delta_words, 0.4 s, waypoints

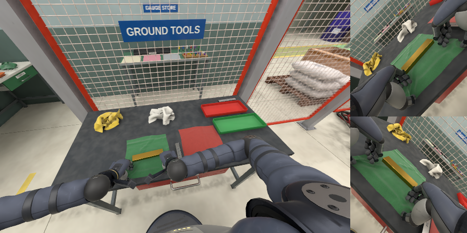R -48 614 249, 0 100 1, -40 -1 92, 32, tips 15 23 124, 21 70 125, 4 70 125, -12 70 121, -28 73 109. L -231 614 212, 0 100 2, -2 2 -100, 31, tips 15 -24 124, 21 -70 125, 4 -70 126, -12 -70 122, -27 -72 109. Base. Head -15 45. Camera 1480, 0 71 71, 100 0 0

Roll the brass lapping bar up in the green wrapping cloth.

R down 2 away 2 tipaway 0 close 9t500505500i500495500m500495500r500496500l500496500 L down 2 away 2 close 9t501496501i500505500m500506500r500505500l500505500 B500500499 E500500
